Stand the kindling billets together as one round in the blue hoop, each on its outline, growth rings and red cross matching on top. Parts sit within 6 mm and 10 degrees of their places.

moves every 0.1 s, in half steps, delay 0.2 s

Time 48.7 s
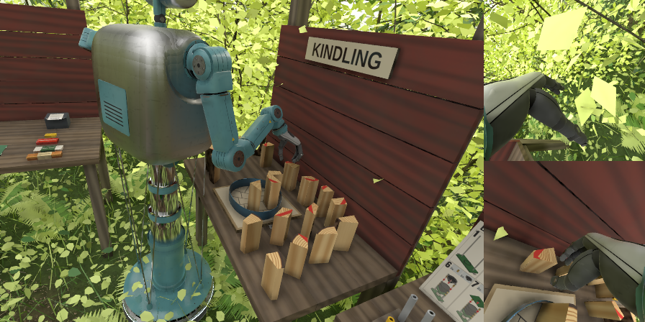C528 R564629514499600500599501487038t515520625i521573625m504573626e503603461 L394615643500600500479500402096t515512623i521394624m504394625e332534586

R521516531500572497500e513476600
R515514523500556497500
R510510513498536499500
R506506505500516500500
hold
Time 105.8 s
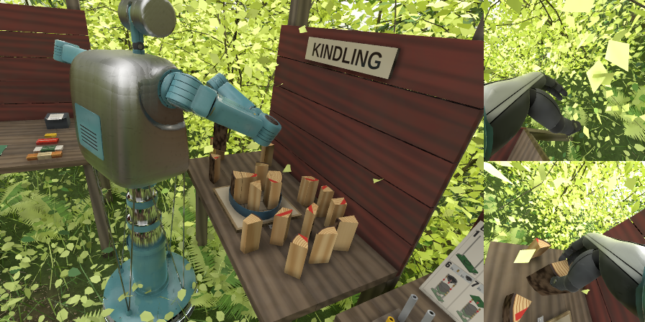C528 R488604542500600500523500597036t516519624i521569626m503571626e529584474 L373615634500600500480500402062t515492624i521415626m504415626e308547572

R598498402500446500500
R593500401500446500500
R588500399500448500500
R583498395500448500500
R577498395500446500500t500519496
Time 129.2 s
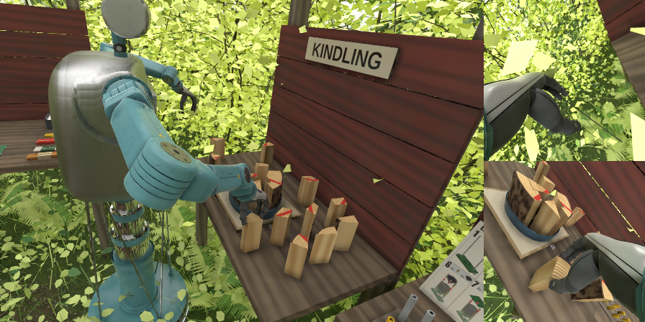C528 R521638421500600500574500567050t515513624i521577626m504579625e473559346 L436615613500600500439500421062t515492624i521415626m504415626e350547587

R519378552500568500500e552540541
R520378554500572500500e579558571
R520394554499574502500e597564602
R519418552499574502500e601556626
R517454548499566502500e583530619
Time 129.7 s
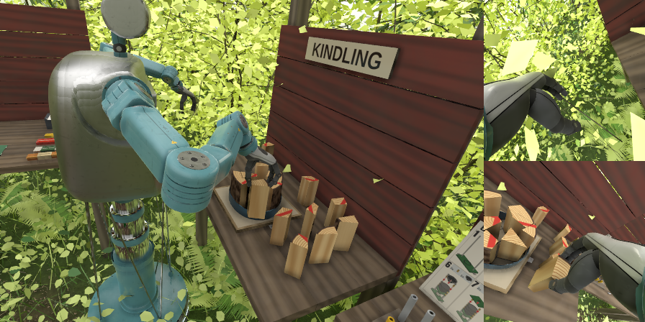C528 R526610433500600501598500517050t515513624i521577626m504578625e483566354 L435615613500600500439500421062t515492624i521415626m504415626e350547587

R512484544499556502500e565484594
R511496540497552500500e558432574
R514498543498556499500e555398577
R517498545498564499500e546398588
R519498549500570500500e533412604
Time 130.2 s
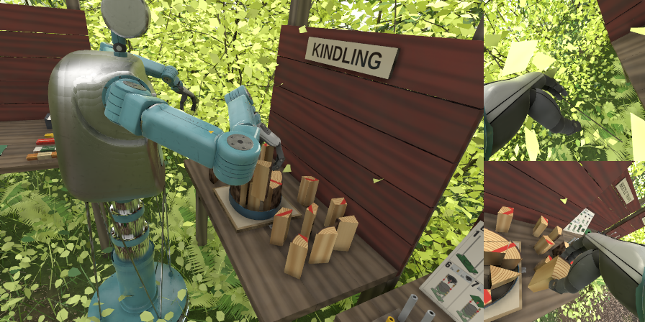C528 R530602446499600500590501457050t515513624i521577626m504578625e506561385 L435615613500600501439500421062t515492624i521415626m504415626e350547587

R520498551500574500500e522432607
R520500551501572498500e512452604
R517500548501568498500e503464596
R513498537500552500500e498476577
R508500525500534500500e496482554
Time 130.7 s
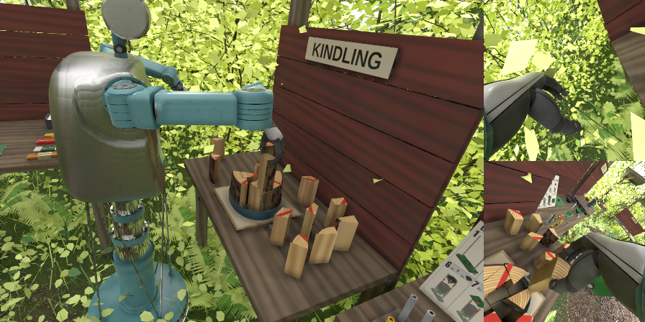C528 R535602459500600500546500411050t515513624i521577626m504578625e512544412 L436615614500600501439500421062t515492624i521415626m504415626e350547587

R504502511500518500500e497488526
R502500504501506498500t500520497
R500500500
hold
hold
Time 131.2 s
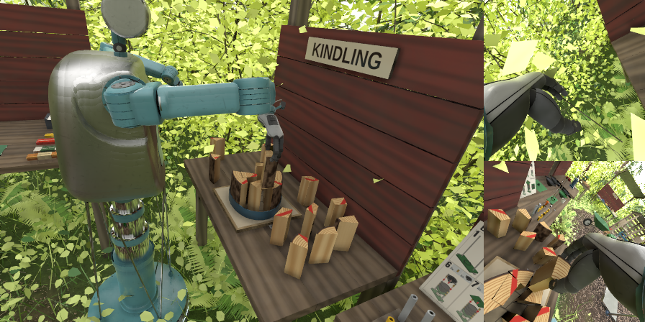C528 R536602463500600500530500405050t515513624i521577626m504579626e511542419 L435615613500600500439500421062t515492624i521415626m504415626e350547587

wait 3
R500502497
R502502494498500499500e499488502
R502504494e497482503
R501502496e499490502
R500506497e499492502
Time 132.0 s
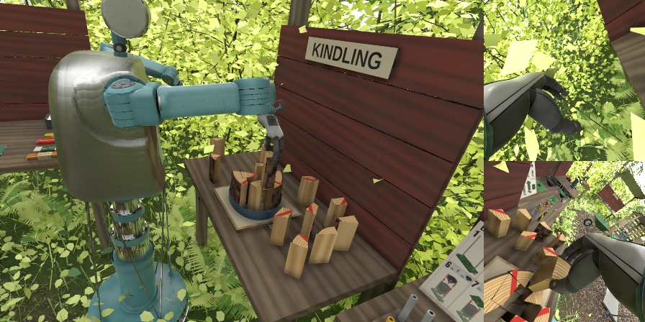C528 R536602462500600499531499405050t514513624i521577626m504579626e511540418 L436615613500600500439500421062t515492624i521415626m504415626e350547587

R501510498e499494504
R500510500e499494507
R500512500e499494507
R500510500e499492507
R500510500e499496504
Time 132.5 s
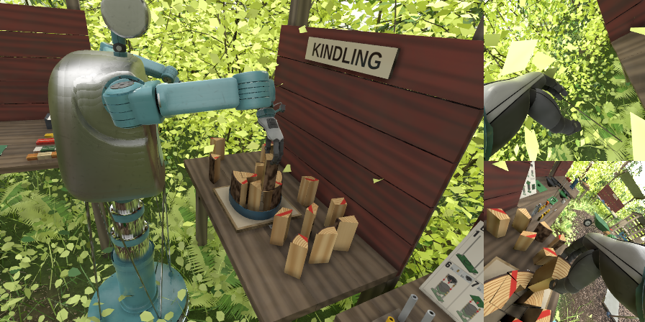C528 R536604461500600499531499405050t514513624i521577626m504579626e511539419 L435615613500600500439500421062t515492624i521415626m504415626e350547587

Re500498503
hold
hold
hold
R500514500499500502500e499498507
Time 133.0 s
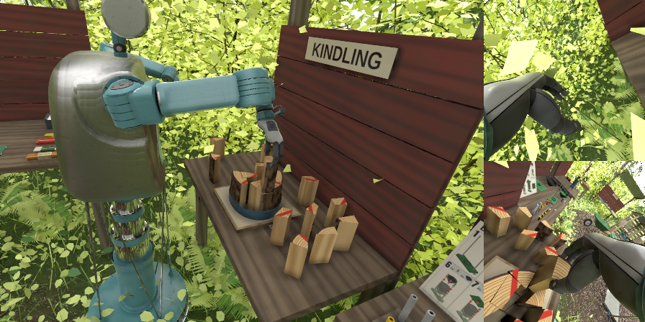C528 R536606461500600499531499405050t514513624i521577626m504579626e510538420 L436615613500600500439500421062t515492624i521415626m504415626e350547587

R500532500e500498516
R499548502e500512518
R499560504e503530518
R499566504e503536518
R499568504e503542515
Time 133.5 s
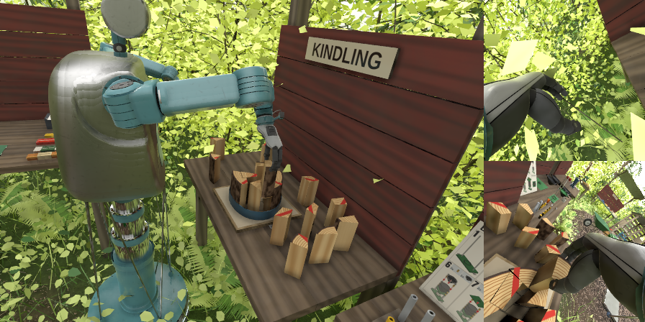C528 R536614462500600499531499405050t514513624i521577626m504579626e510540423 L435615613500600500439500421062t515492624i521415626m504415626e350547587

R499568502e502548510
R498566499
R500552500
R500538497
R500524497
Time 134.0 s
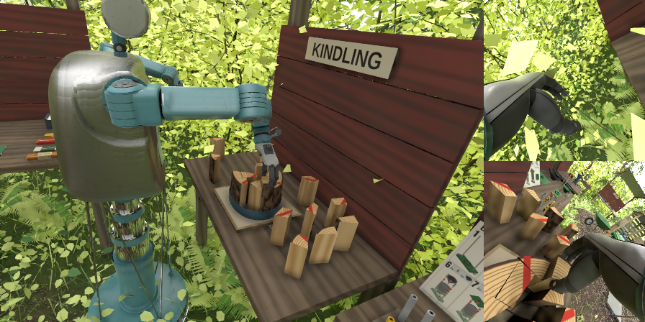C528 R536632462500600499531499405050t514513624i521577626m504579626e511552426 L436615613500600500439500421062t515492624i521415626m504415626e350547587

R501514498
R500506500
hold
hold
hold
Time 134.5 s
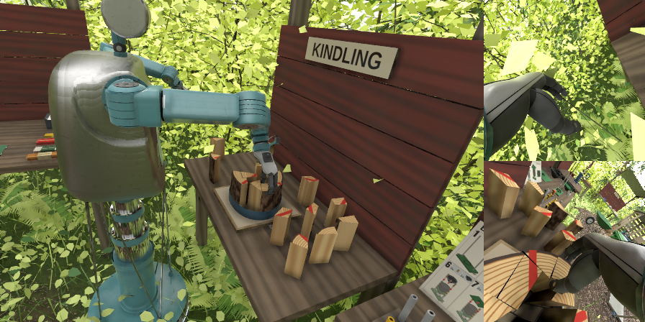C528 R536637462500600499531499405050t514513624i521577626m504579626e511554427 L435615613500600500439500421062t515492624i521415626m504415626e350547587

Rt501510499i499494499m501496499
R500498500t500501500i500499500m500499500
Rt500499500i500501500m500501500
R500494500t500499500i500502500m500502500
R500488500t500499500i500503500m500503500
R500480500t500498500i500503500m500503500
R500470500t500496500i500506500m500504500
R501466498500498500500t501498500
R504476485500494500500
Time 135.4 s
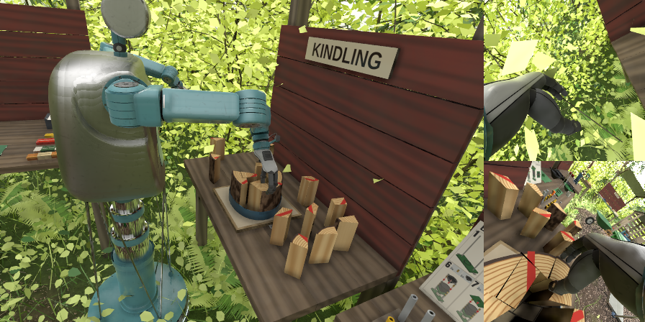C528 R536633462500600499531499405057t514510624i521580626m504582626e511551426 L436615613500600500439500421062t515492624i521415626m504415626e350547587

R510490466500484500500t501501500
R524496431500468500500t500501500
R533500398500454500500
R539500376500444500500e491494352
R539500369500440500500e470510327
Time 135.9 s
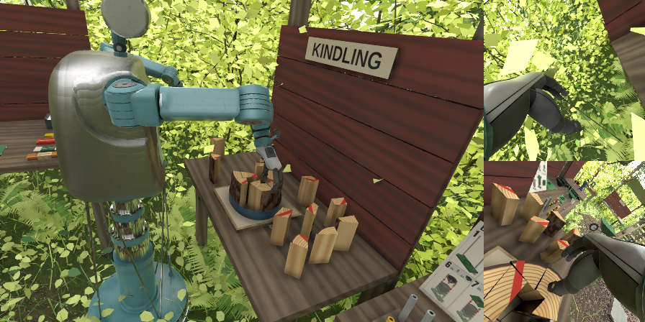C528 R540629452500600499547499412061t515509624i521585626m504585626e512546410 L436615614500600500439500421062t515492624i521415626m504415626e350547587

R541502367500438500500e449520327
R544506367500438500500e429520336
R542512368500440500500e416526357
R540514377500444500500
R530512405500456500500
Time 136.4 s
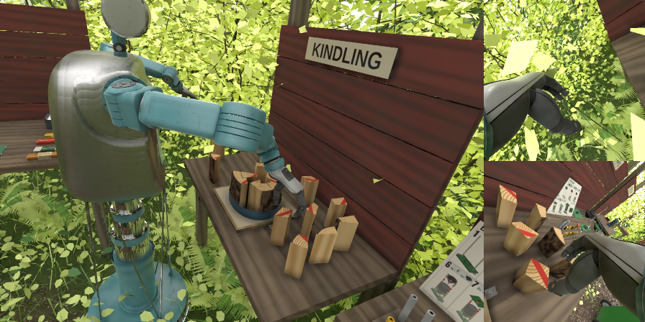C528 R549630421500600499583499445061t515509624i521585626m504585626e502549374 L435615613500600500439500421062t515492624i521415626m504415626e350547587

R519510437500472500500
R510504469501486498500
hold
hold
hold
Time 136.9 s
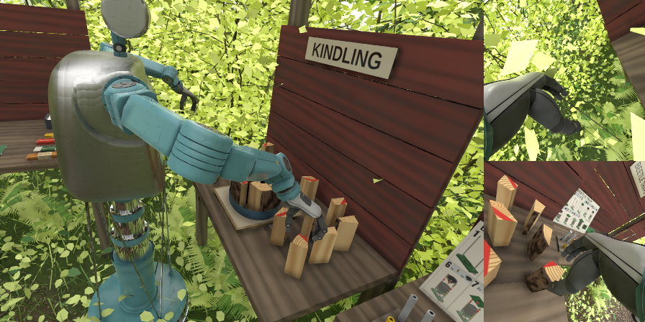C528 R556632399500600500597500477061t515509624i521585626m504585626e487553355 L436615613500600500439500421062t515492624i521415626m504415626e350547587

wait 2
R500508500499502502500m500499500
R500518500t500501500i500499500
R500534500
R499544502
R500540500
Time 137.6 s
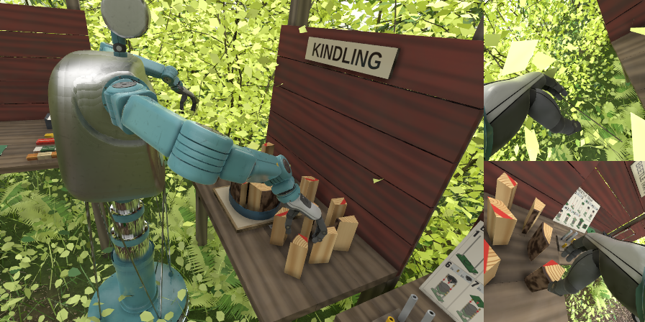C528 R556635399500600500597500476060t515509624i521585626m504584626e488554357 L436615613500600500439500421062t515492624i521415626m504415626e350547587

R500526500
R500512500
hold
hold
Rt500502500i500498500m500497500
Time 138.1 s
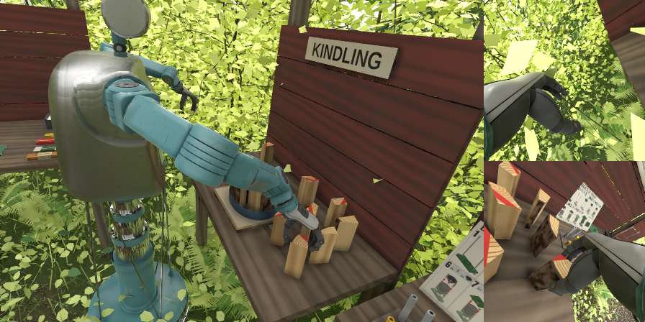C528 R556642399500600500597500476060t515510624i521584626m504584626e490555359 L436615613500600500439500421062t515492624i521415626m504415626e350547587

Rt500508500i500492500m500491500
Rt500512500i500489500m500488500
Rt500511500i500488500m500487500
Rt500506500i500488500m500495500
Rt500505499i500498499m500498498
Rt501514497i500495498m500497497
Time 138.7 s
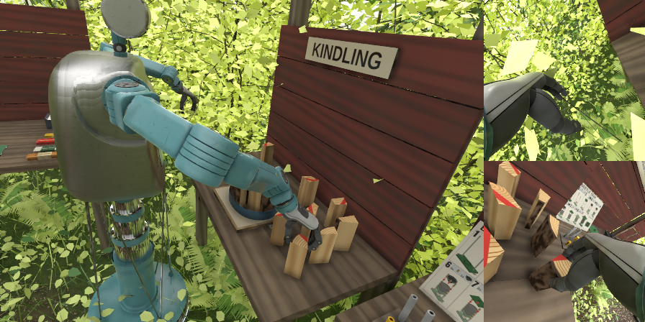C528 R556642399500600500597500476043t515515625i521573626m504574627e490555359 L435615613500600500439500421062t515492624i521415626m504415626e350547587

Rt501520496i499492498m500495498
R500496500i499491498
R502480501t501519496i499488497m501491498
R502456501m501490498
R499418502i500488498
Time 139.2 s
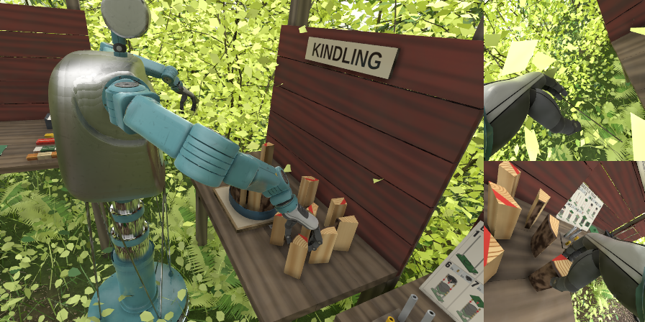C528 R556642399500600500597500476042t515518624i521574625m504576626e490555359 L436615613500600500439500421062t515492624i521415626m504415626e350547587

R496388507m500491498
R487374528500498500500
R475376552499494502500
R460394582499492502500
R450420607500490500500
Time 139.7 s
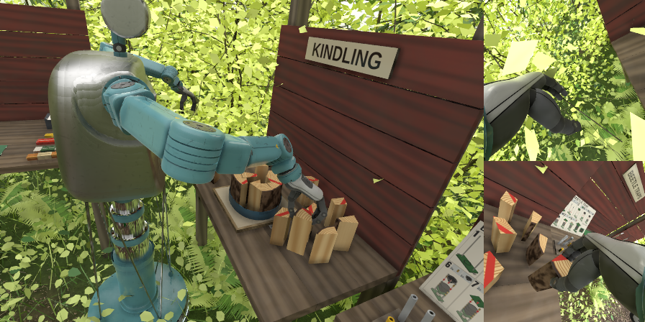C528 R553613405500600500597500477042t515518624i521573625m504575626e485550353 L435615613500600500439500421062t515492624i521415626m504415626e350547587

R445456616500490500500e548468548 Le500498500
R444484617499490502500e555468562
R444498617500490503500e559476576
R444502617502490501500e557482584
R441500617502488501500e554482595
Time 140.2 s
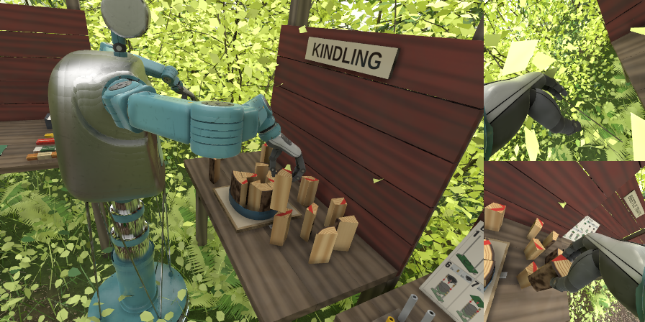C528 R541602431500600499599500485042t515518624i521573625m504575626e494544363 L435615613500600500439500421062t515492624i521415626m504415626e350547587

R441500617500488500500e550484602
R442500616500488500500e542484608
R445500616502490501500e533488616
R445500616502490501500e524492621
R444500617500490500500e516494621
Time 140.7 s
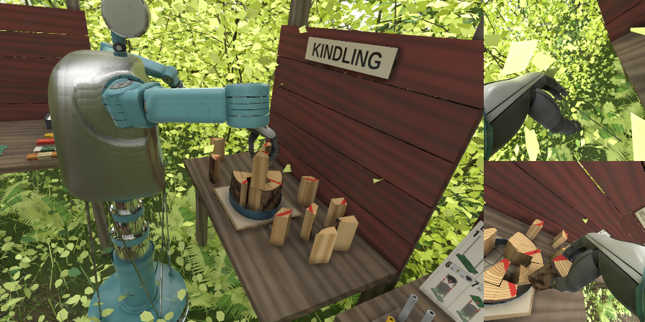C528 R524602465500600499600500496042t515518624i521573625m504575626e509539395 L436615613500600500439500421062t515492624i521415626m504415626e350547587

R443500612500488500500e505500616
R448502603502490501500e496504604
R463502576503492500500e491504579
R476500548
R490498521
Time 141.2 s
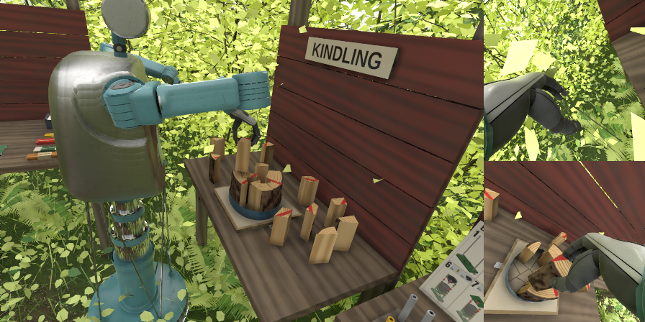C528 R511603492500600500600500505042t515518624i521573625m504575626e510539424 L435615614500600500439500421062t515492624i521415626m504415626e350547587

R498500506
hold
hold
hold
hold
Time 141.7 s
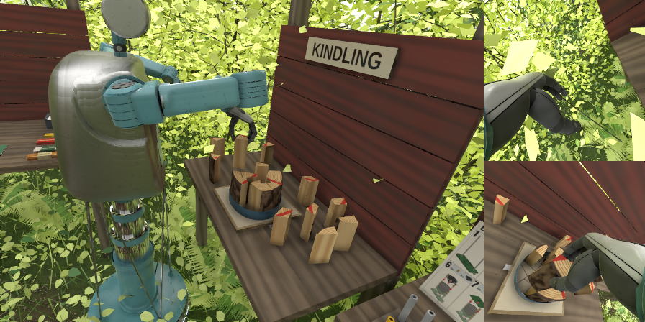C528 R509603495500600500600500506042t515518624i521573625m504575626e510539427 L436615613500600500439500421062t515492624i521415626m504415626e350547587

hold
R500502503497492500500
R501506506494488501500
R500514503494490501500
R500524500
R500538500
R500548500
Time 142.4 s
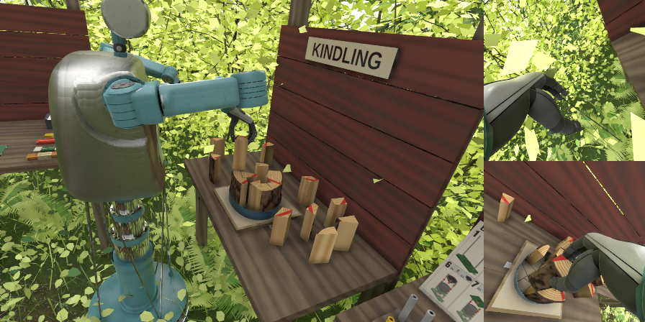C528 R509605496500600497599501512042t515518624i521573625m504575626e510540427 L436615613500600500439500421062t515492624i521415626m504415626e350547587

R501556498501502498500e500530513
R501562498501504498500e500532513
R501568498500504500500e498538514
R501568498e498540512
R501566498500502500500e498540509
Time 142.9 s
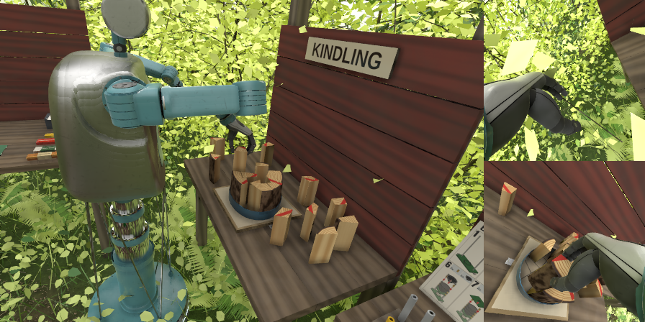C528 R510620495500600497599500511042t515518624i521573625m504575626e510549430 L436615613500600500439500421062t515492624i521415626m504415626e350547587

R498564499e498540506
R497552497e496532507
R496538499
R497522500
R498514499
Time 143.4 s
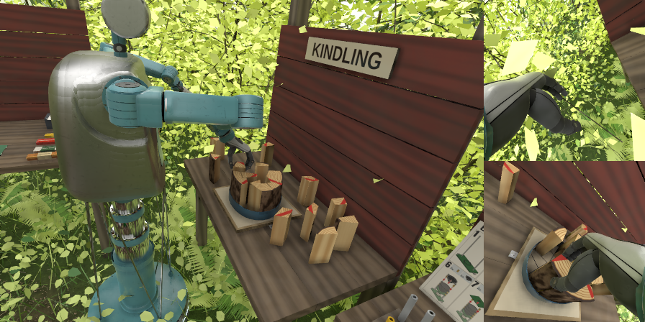C528 R509636495500600497600500509042t515518624i521573625m504575626e509558432 L436615613500600500439500421062t515492624i521415626m504415626e350547587

hold
R500502500
hold
hold
R500500500t501514498i500492498m500493498 L507500495500510500500t500502500i500497500m500497500
Rt500505500i500497500m500498500 L515500489500524500500t500506500i500493500m500494500
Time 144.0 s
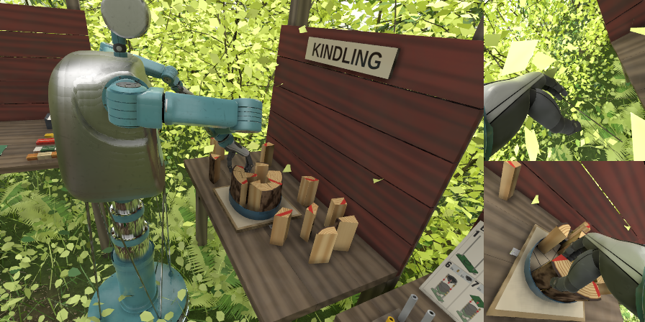C528 R509638495500600497600500509042t515517624i521573625m504575626e509560432 L435615613500600500439500421062t515492624i521415626m504415626e350547587

R500498500t500499500i500501500m500501500 L528500479500544500500
R500494500t500499500i500502500m500502500 L538500470500562500500
R500486500t500499500i500502500m500502500 L545500465500572500500
R500476500t500498500i500502500m500502500 L548500465500576500500
R500464500t500495500i500507500m500506500 L549500463500578500500
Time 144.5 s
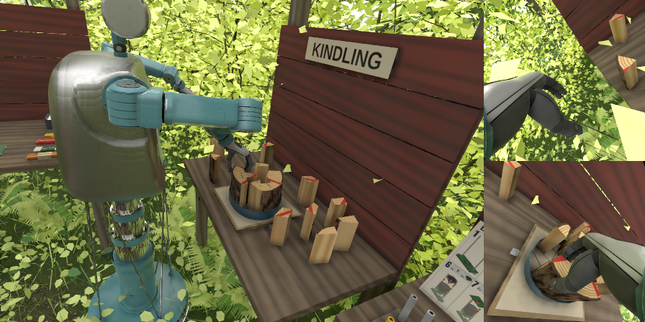C528 R509637495500600497600500509046t515515624i521575625m504577626e509559432 L443615607500600500411500454074t515497624i521408626m504409626e352547588

R504458498t500490500i500512500m500511500 L548500462500580500500
R514470486500508500500t500492500e506476484 L548500462500580500500
R528486466500516500500e507482472 L549500463500578500500
R553496440500530500500 L549500463500578500500
R575500417500542500500 L548500462500580500500
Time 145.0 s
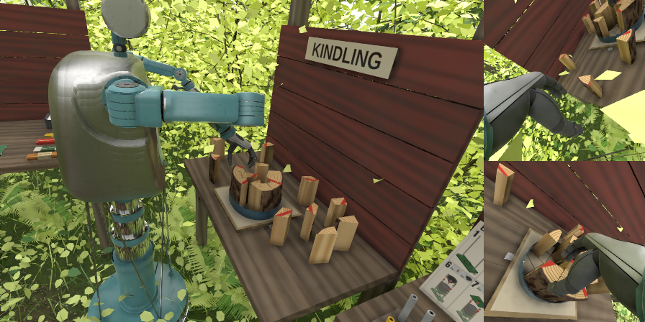C528 R511629493500600497600500506065t515507625i521587626m504587626e510554430 L455615598500600500401500517074t515498624i521408626m504409626e361551593

R586502403500550500500e509498427 L548500462500580500500
R590500398500552500500e505496429 L548504462500578500500e599526510
R592498397501552498500e501496430 L549520463500578500500e607526503
R590500395501552498500e499500436 L549538463500578500500
R592502397500552500500e497502448 L546564463500576500500
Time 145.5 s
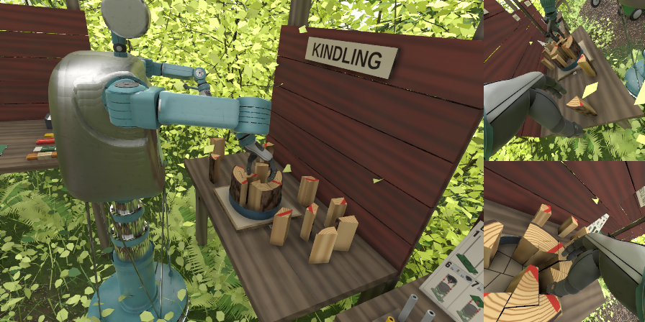C528 R534629467499600499592500461067t515506625i521588626m504588626e512553410 L469616587500600500443500582074t515498624i521408626m504409626e389561597

R590500398500550500500e495502456 L543576468501570498500
R590500398500550497500e494504464 L531566476501552498500
R589500397500552497500e497506479 L520542485503532500500
R589502397498552499500 L509520492502516501500
R589504400498550499500 L504506498
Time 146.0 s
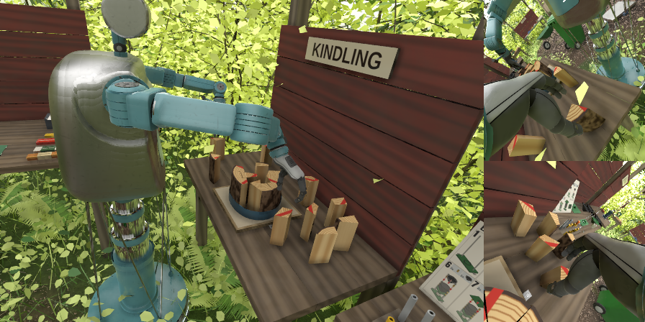C528 R558629439499600500564501423067t515506625i521588626m504588626e511554399 L479632580500600500494500600074t515498624i521408626m504409626e414570591

R580510408500546497500
R574514418500542497500
R561514434500534497500
R544512453498524499500
R525508474498512499500
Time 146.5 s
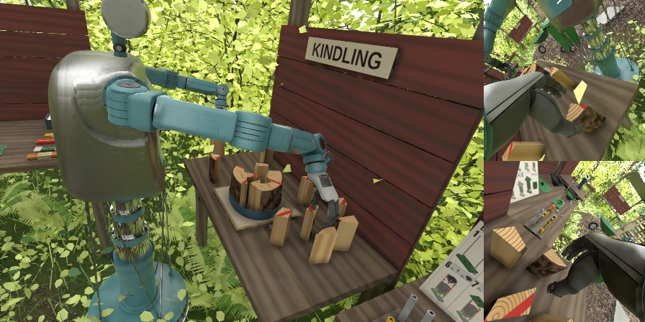C528 R579632416499600500528500404067t515506625i521588626m504588626e511561405 L479633580500600500496500600074t515498624i521408626m504409626e415570591

R511502491
hold
hold
hold
hold
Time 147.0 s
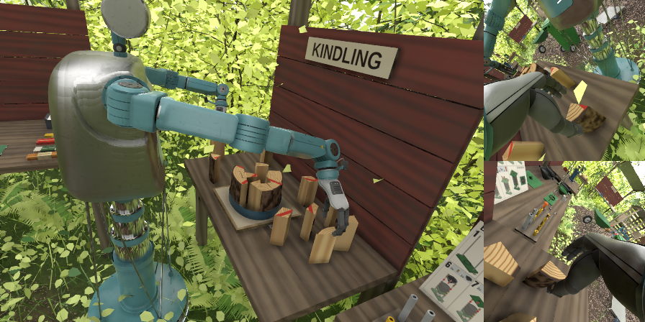C528 R582633412500600500522500403067t515506625i521588626m504588626e511564410 L479633580500600500496500600074t515498624i521408626m504409626e415570591

R500500500500502500500
hold
L499500502
hold
hold
L500502500t500499500
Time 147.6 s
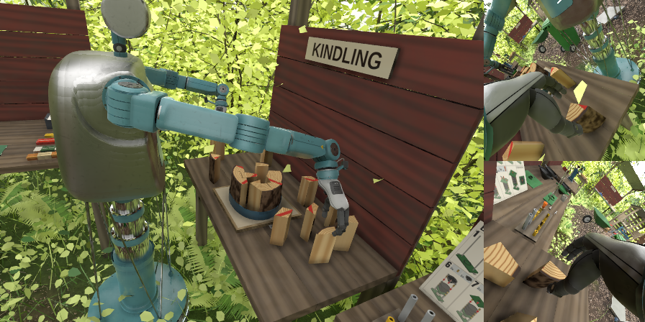C528 R582633412500600500521500402067t515506625i521588626m504588626e511564411 L479633580500600500496500600074t515498624i521408626m504409626e415570591

L500508500t500494500i500505500m500506500
L498518499500500497500t500488500i500511500m500511500
L498532499t500488500i500511500m500512500
L500542500t500489500i500511500m500512500
L503538500t500490500i500512500m500513500
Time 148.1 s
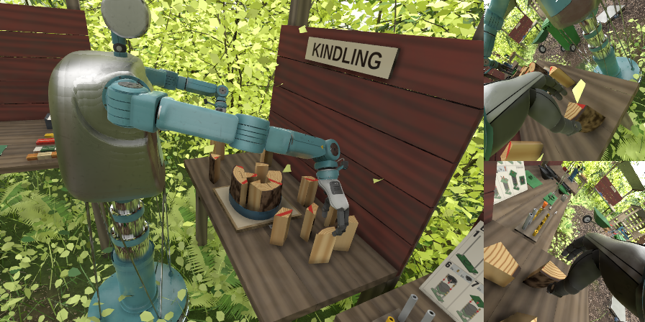C528 R582633412500600500522500402067t515506625i521588626m504588626e511564411 L479636580501600500496500600056t515488625i521417626m504418626e415572590

L500526500t500491500i500512500m500513500
L500512500t500491500i500513500m500512500
Lt500499499i500502499m500501499
Lt501491498i499504498m500502498
Lt501483496i499507497m500503497
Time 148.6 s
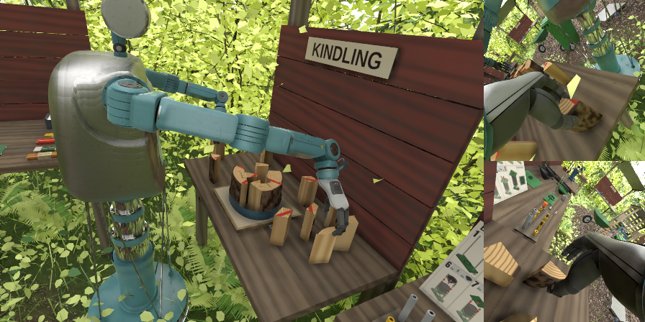C528 R582633412500600500522500402067t515506625i521588626m504588626e511564411 L479642580501600500496500600036t515482625i522430626m504431627e416575589

Lt501482496i499510498m500505498
Lt501485497m501507498
L501496496t500488498i499508499m501506499
L508476481500496500500
L519448461500492500500
L538408427500486500500
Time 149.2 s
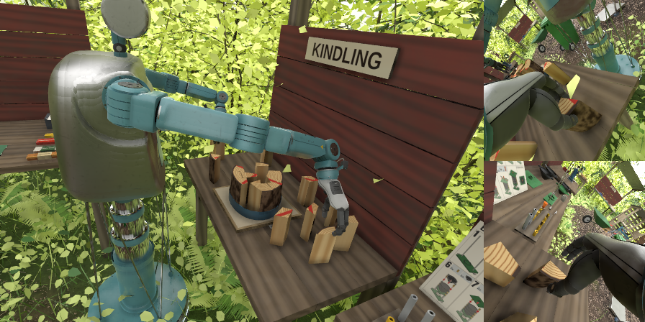C528 R582633412500600500522500402067t515506625i521588626m504588626e511564411 L479642579501600500496500600035t515480624i521430625m504430626e416574589

L550376396500482500500t501487498e515454507
L557364378500478500500t501485497i499509498m501507498e531448500
L560370373499476502500t501483496i499510497e546450489
L560402373499476502500t501482496i499511497e559464476
L560440373499476502500e568476466
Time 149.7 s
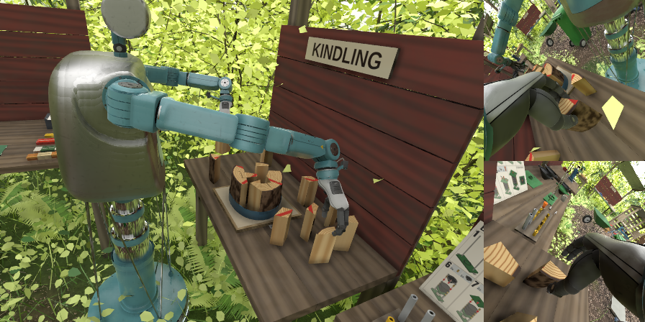C528 R582633412500600500522500402067t515506625i521588626m504588626e511564411 L491614555501600501481499598035t515480624i521430625m504430626e421563590

L561474371497476500500m500508497e570488457
L562492372498476499500e572492448
L559502377498478499500e570494441
L555504384498478499500e564494439
L542504413500484500500e549494447
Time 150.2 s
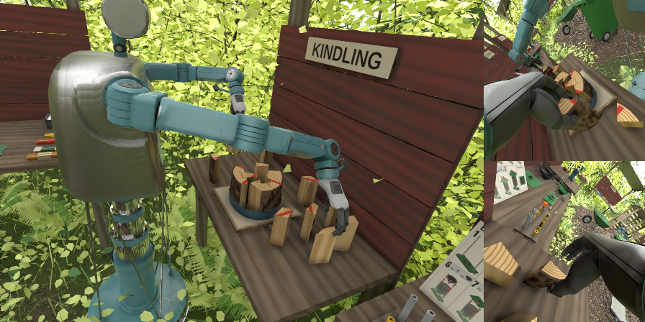C528 R582633412500600500522500402067t515506625i521588626m504588626e511564411 L507602521500600501460499592034t515480624i521430625m503430625e440559577

L528502445500490500500
L513502475498494499500
hold
hold
hold
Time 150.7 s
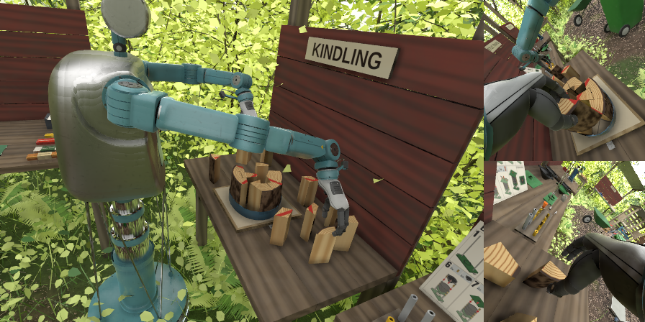C528 R582633412500600500522500402067t515506625i521588626m504588626e511564411 L515603504499600500451500587034t515480624i521430625m503430625e448558569

hold
hold
hold
L502502501504500495500
L502506501505502494500
L500516503504502495500
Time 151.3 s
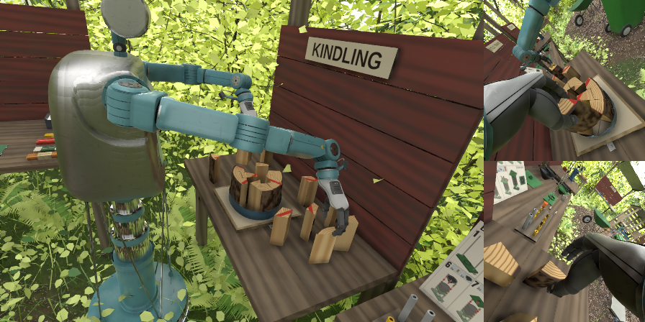C528 R582633412500600500522500402067t515506625i521588626m504588626e511564411 L515603504500600500451500587034t515480624i521430625m503430625e448558569

L500526503
L500538500
L500546500
L501556498
L501562498500502500500
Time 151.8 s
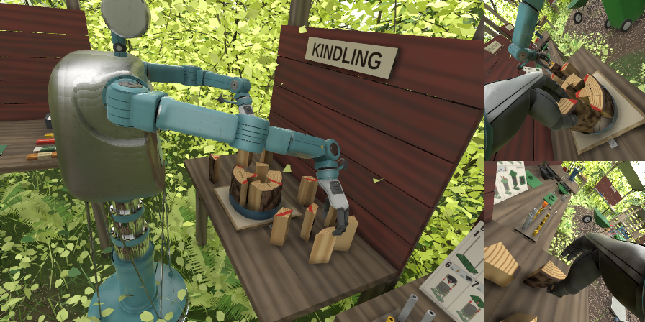C528 R582633412500600500522500402067t515506625i521588626m504588626e511564411 L515610505503600502451499587034t515480624i521430625m503430625e447562569

L500566497e502528491
L501566498
L500564500
L499564502
L499552502
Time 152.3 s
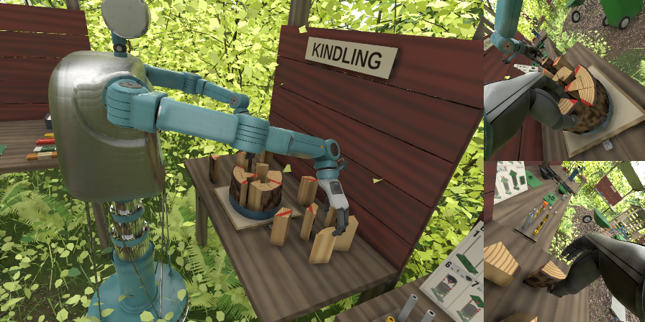C528 R582633412500600500522500402067t515506625i521588626m504588626e511564410 L515627504503600503452499588034t515480624i521430625m503430625e447571566

L499538502t500482496m501507498
L499522502501498498500
L497514500
L499506502
hold
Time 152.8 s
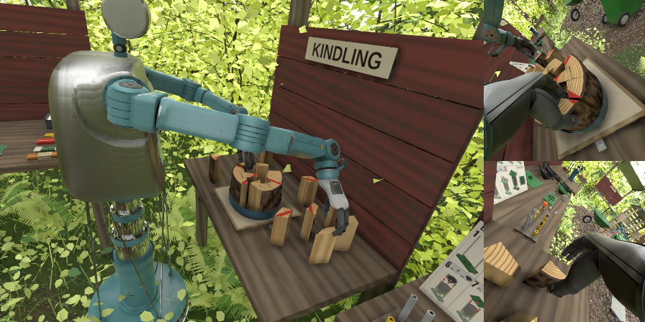C528 R582633412500600500522500402067t515506625i521588626m504588626e511564410 L515638505503600503452499587034t515479624i521430625m503430626e446576565

hold
R500508500t500503500i500498500m500497500 Lt500487497i499508498m501506498
R500516503501498498500t500509500i500492500m500491500 L500500500t500495499i500503499m500502499
R500524503t500512500i500489500m500488500 L500498500t500501500i500499500m500499500
R500528500t500511500i500489500m500488500 L500494500t500501500i500499500m500499500
